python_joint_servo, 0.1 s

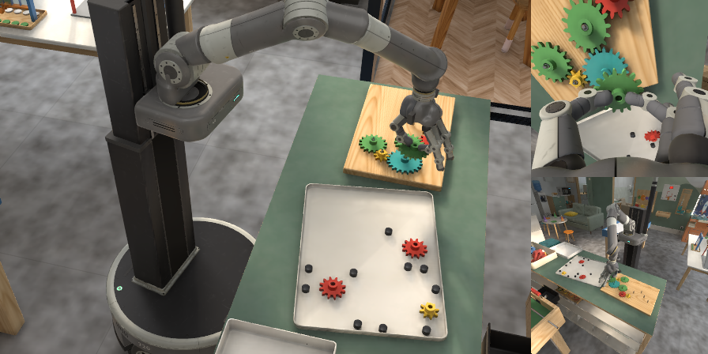R joints -3 55 35 81 -54 64 41, 654 270 106, 4 -1 -100, 98 -18 4, 18, tips 0 -23 157, 30 95 177, 0 19 159, -30 95 176. Torso joints 795. Base. Camera 950 -1252 1350, -34 66 -67, 89 46 0
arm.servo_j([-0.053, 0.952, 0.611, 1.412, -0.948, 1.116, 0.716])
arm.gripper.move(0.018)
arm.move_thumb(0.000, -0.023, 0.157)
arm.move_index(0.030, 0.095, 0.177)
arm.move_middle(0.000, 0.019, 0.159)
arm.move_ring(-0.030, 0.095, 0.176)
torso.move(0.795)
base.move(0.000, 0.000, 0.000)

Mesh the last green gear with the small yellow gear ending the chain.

arm.servo_j([-0.124, 0.984, 0.641, 1.365, -0.977, 1.151, 0.664])
arm.gripper.move(0.003)
arm.move_thumb(0.000, -0.020, 0.155)
arm.move_index(0.030, 0.095, 0.176)
arm.move_middle(0.000, 0.012, 0.156)
arm.move_ring(-0.030, 0.095, 0.177)
